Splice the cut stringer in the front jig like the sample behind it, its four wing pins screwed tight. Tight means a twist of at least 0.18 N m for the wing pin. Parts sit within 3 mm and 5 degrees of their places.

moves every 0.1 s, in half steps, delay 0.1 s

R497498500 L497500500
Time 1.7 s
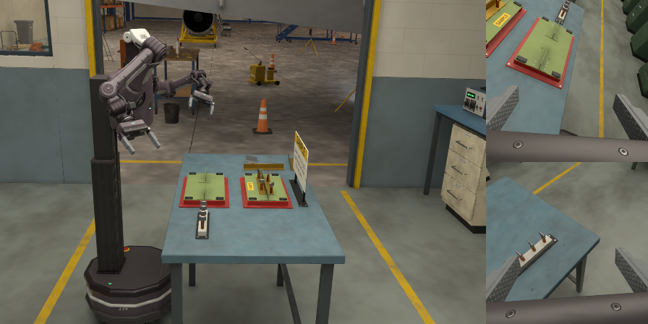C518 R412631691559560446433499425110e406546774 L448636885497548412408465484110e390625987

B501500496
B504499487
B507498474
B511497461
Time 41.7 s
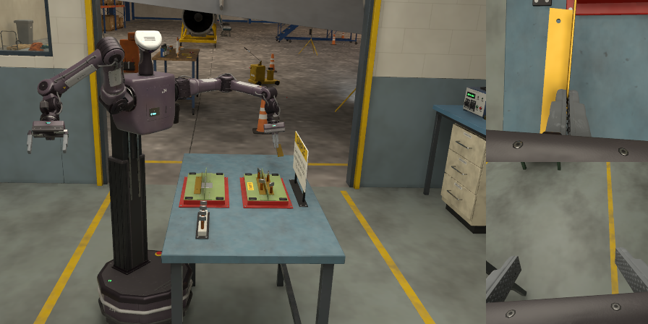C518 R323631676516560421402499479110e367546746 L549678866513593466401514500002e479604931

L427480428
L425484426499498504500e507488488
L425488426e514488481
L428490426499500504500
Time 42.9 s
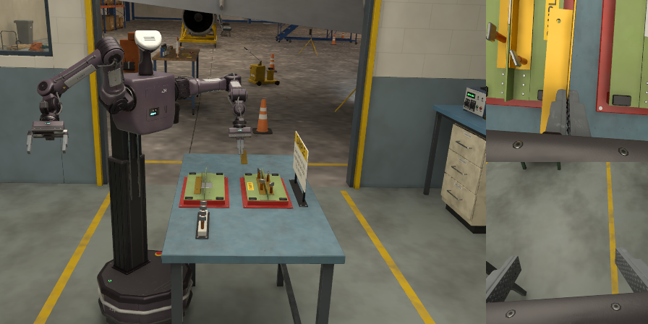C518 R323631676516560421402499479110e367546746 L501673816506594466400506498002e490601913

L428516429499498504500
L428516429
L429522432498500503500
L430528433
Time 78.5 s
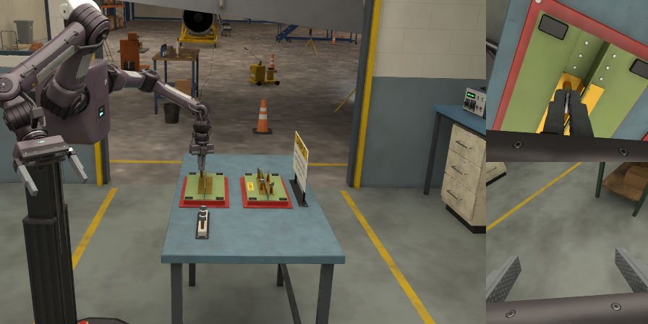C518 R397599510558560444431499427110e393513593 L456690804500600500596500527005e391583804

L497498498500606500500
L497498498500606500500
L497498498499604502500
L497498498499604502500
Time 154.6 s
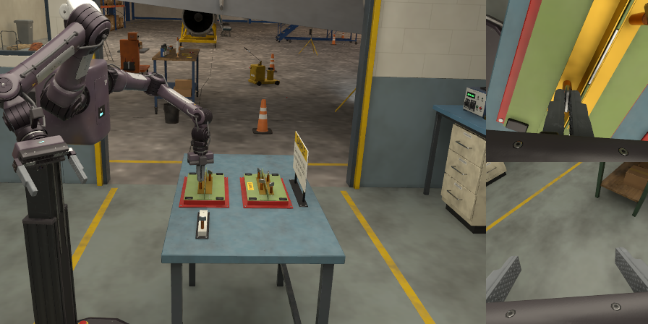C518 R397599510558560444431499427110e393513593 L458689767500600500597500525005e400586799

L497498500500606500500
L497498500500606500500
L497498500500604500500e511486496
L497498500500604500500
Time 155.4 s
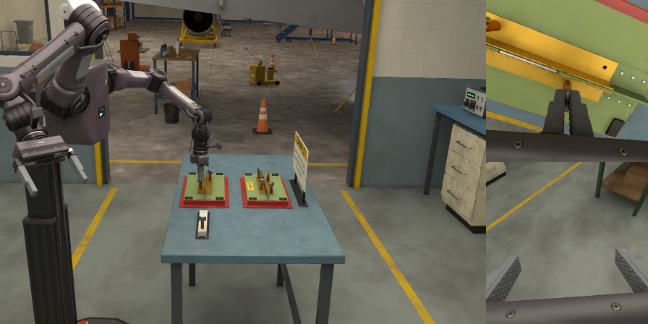C518 R397599510558560444431499427110e393513593 L458689767500600500521500402005e402582799

L497498500498604499500
L496496502500604500500
L496496502500604500500
L496496502500604500500
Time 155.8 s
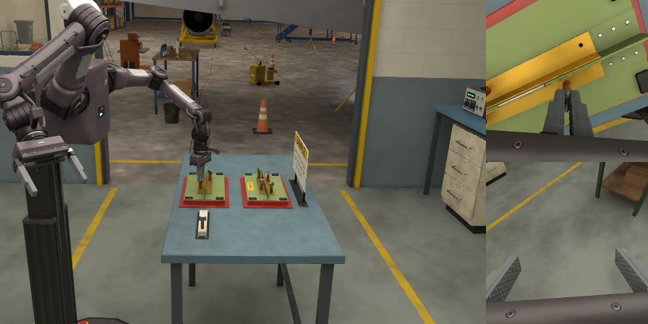C518 R397599510558560444431499427110e393513593 L458689767500600500444500417005e403579798

L496496502500604500500e513482492
L496496502500604500500
L496496502500606500500
L496496502500598500500
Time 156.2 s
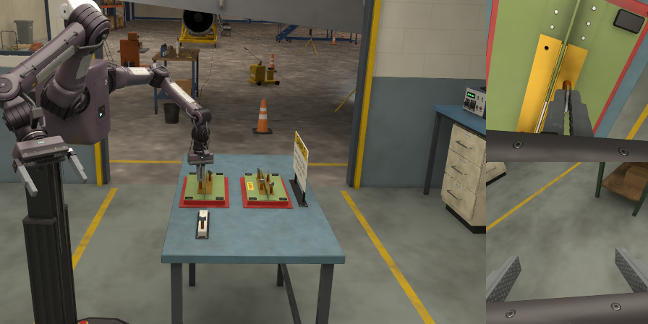C518 R397599510558560444431499427110e393513593 L458689767500600500402500483005e405576797

L496496502500560500500
hold
hold
hold
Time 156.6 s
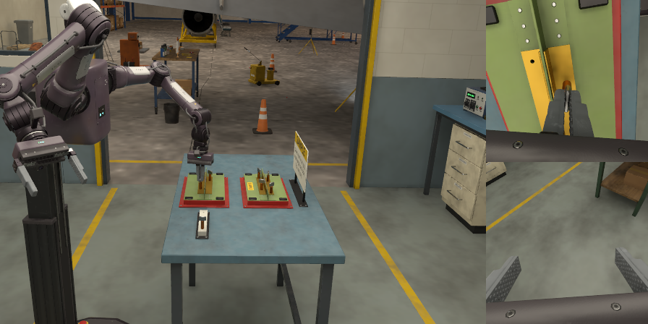C518 R397599510558560444431499427110e393513593 L458689767500600500402500520005e406575797

L496496502500500500530
hold
hold
hold
hold
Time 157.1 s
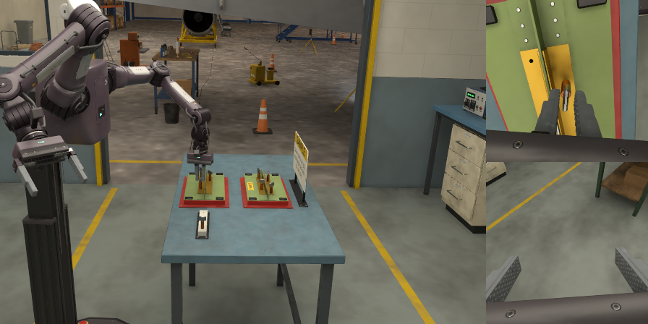C518 R397599510558560444431499427110e393513593 L457689767500600500402500520024e406575797

hold
L500500500500474500500
L500500500500430500500
L499500502500402500500
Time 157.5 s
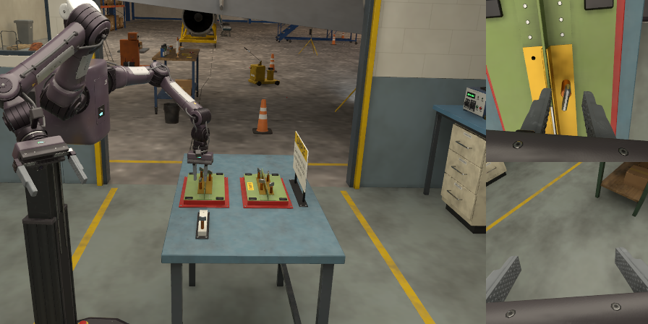C518 R397599510558560444431499427110e393513593 L457689767500600500400500495035e405576797

L499498502500394500500e496512502
L497498500500392500500
L497498500500392500500
L497500500500392500500
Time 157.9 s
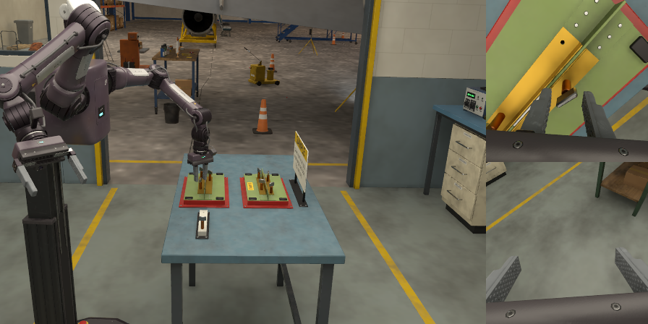C518 R396599510558560444431499427110e393513593 L457689767500600500436500423035e404579798

L498500499500392500500e501508498
L497498500500392500500
L500498500500392500500
L497500500500392500500
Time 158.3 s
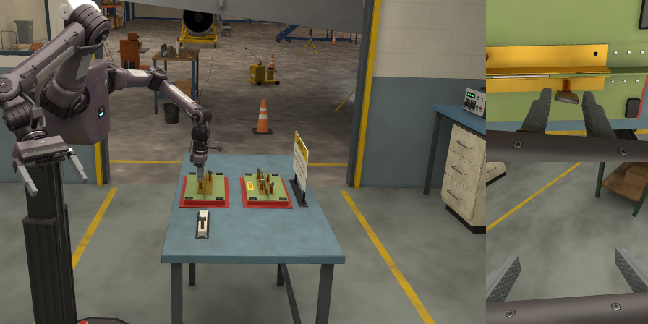C518 R397599510558560444431499427110e393513593 L457689767500600500503500400035e403580799

L499498502500392500500
L497498500500418500500
L497500500500462500500
hold
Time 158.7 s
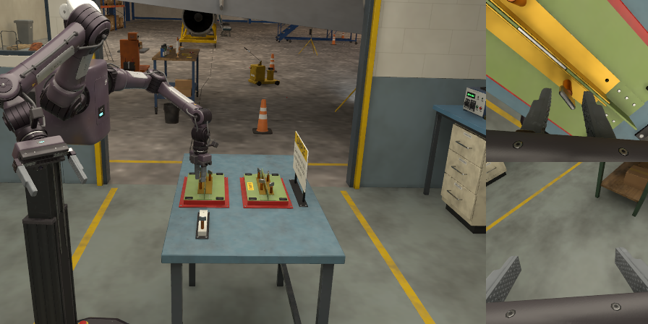C518 R397599510558560444431499427110e393513593 L457689767500600500566500425035e401583799

hold
L498498499500500500471
hold
hold
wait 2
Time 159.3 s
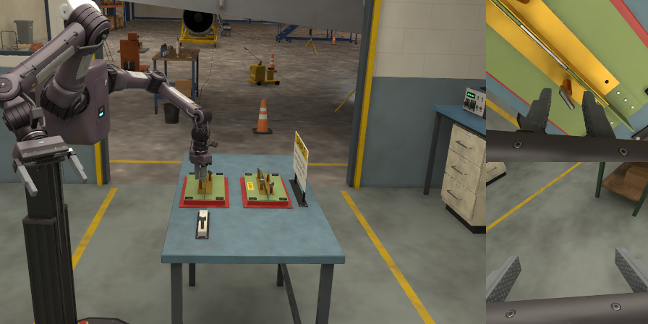C518 R397599510558560444431499427110e393513593 L457689767500600500567500425035e401583799

hold
hold
hold
L499498502500508500500
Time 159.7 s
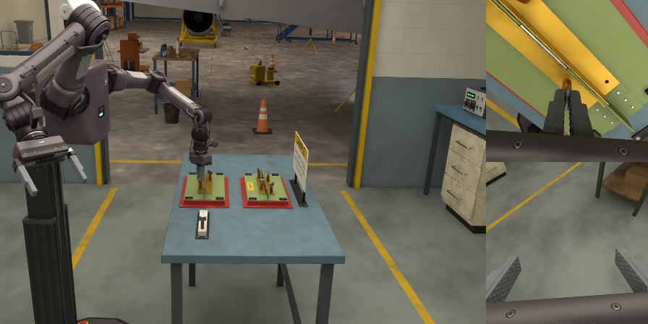C518 R397599510558560444431499427110e393513593 L457689767500600500566500425005e401583799

L499498502500544500497
L499498502501582498500e507484498
L499498502501600498500
L499498502500604500506
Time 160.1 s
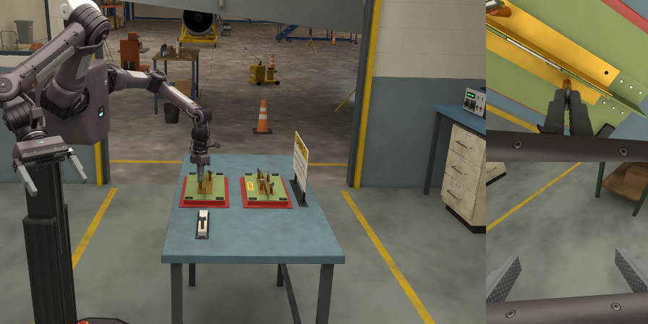C518 R397599510558560444431499427110e393513593 L457689767500600500539500408005e402582799

L499498502500604500500
L497498500500604500500
L497498500500602500500
L497498500500602500500e513484492
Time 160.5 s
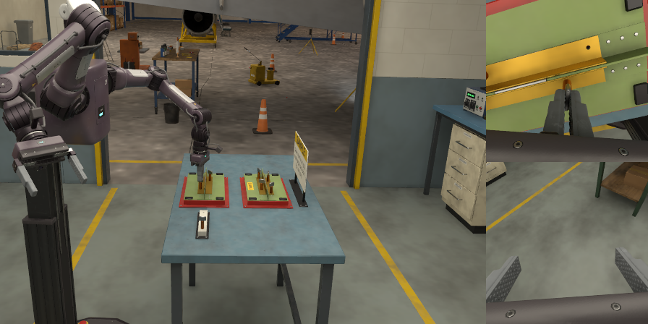C518 R397599510558560444431499427110e393513593 L457689767500600500452500412005e403579798

L497498500500604500500
L497498500500598500500
L497498500500560500500
L498498499500522500500
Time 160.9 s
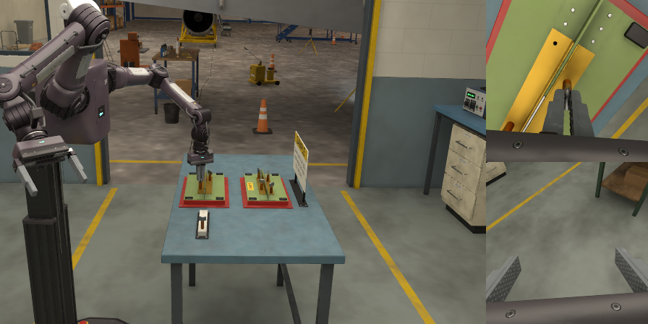C518 R397599510558560444431499427110e393513593 L457689767500600500408500461007e405577798

hold
hold
hold
hold
hold
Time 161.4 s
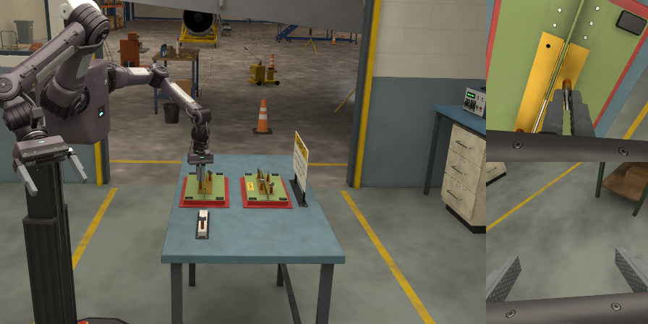C518 R397599510558560444431499427110e393513593 L458689767500600500405500469008e405576797

hold
hold
L498498499500502500528
hold
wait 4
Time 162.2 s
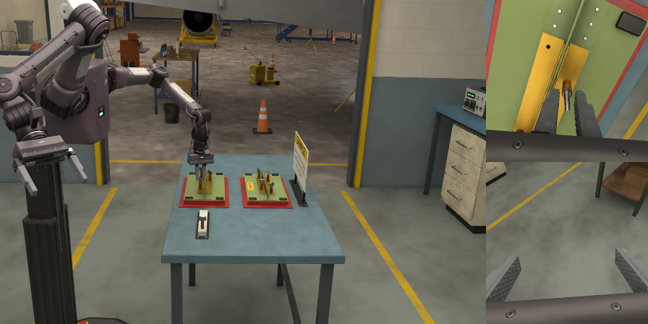C518 R397599510558560444431499427110e393513593 L458689766500600500405500469024e405576797

hold
hold
L497488500
L498468499
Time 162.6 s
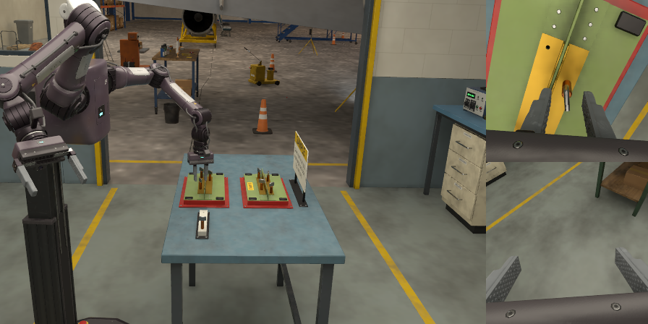C518 R397599510558560444431499427110e393513593 L458689766500600500405500470035e405576797

L500456480500494500500
L502458451500480500500
L506464429500470500500
L504474421500468500500
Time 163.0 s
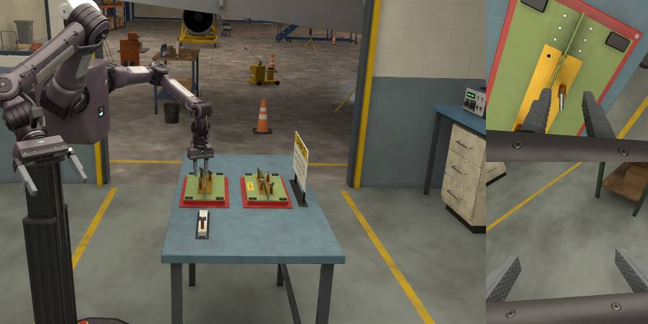C518 R396599510558560444431499427110e393513593 L458680759500600500408500460035e405574797

L505484416500466500500
L505488416500466500500e548504456
L505490416500466500500e549502452
L505494416500464500500
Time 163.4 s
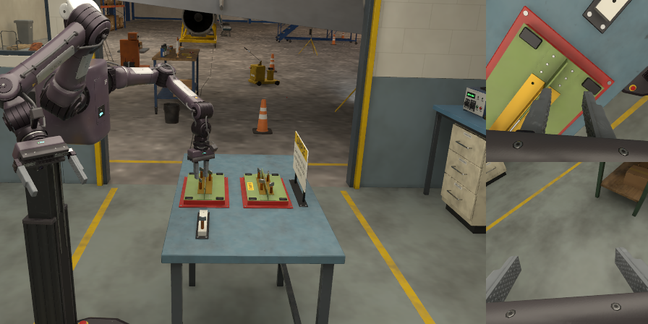C518 R397599510558560444431499427110e393513593 L460677741500600500422500438035e414575790

L505498416500464500500
L505500416498466499500
L505502416498466499500
L504504418500466500500
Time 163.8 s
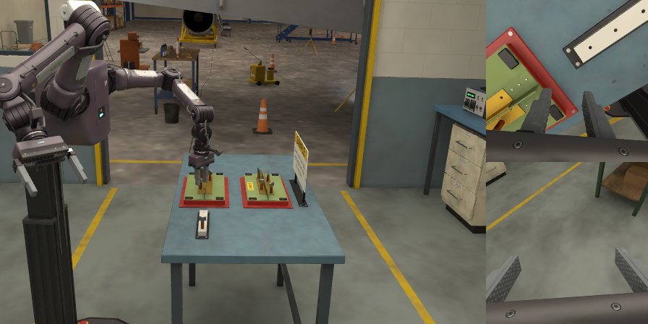C518 R397599510558560444431499427110e393514593 L462677721500600500441500419035e423577779

L507506418500466500500
L507508418500466500500
L504510418498464499500
L506512419498464499500
